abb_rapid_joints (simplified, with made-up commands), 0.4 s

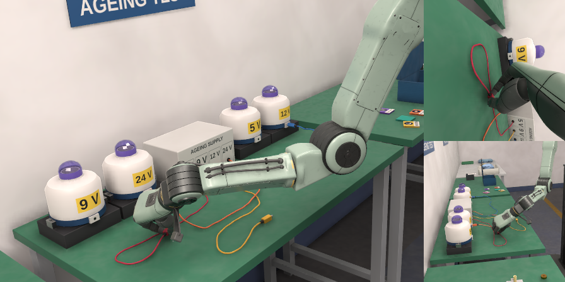R joints -56 19 73 -49 -77 24, 531 361 825, 25 -56 -79, 91 40 0, 0, tips 19 43 148, 21 70 150, 8 53 82, -13 49 73. Torso joints 697. Base. Camera -344 1059 1446, 66 -67 -34, -73 -68 -8
MoveAbsJ [-56.1,19.5,73.0,-49.2,-77.3,23.8], v10, fine, tool0;
g_MoveTo 0.0;
Set_thumb [19.5,42.8,148.2];
Set_index [21.4,70.3,150.0];
Set_middle [8.4,52.8,82.2];
Set_ring [-13.3,48.7,73.0];
Set_torso [696.6];
Set_base [0.0,0.0,0.0];

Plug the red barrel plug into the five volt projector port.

MoveAbsJ [-56.0,19.5,77.6,-48.5,-80.3,20.2], v80, fine, tool0;
Set_thumb [20.5,47.8,147.2];
Set_index [22.5,64.8,148.9];
Set_middle [8.4,52.8,79.4];
Set_ring [-13.3,49.8,70.0];
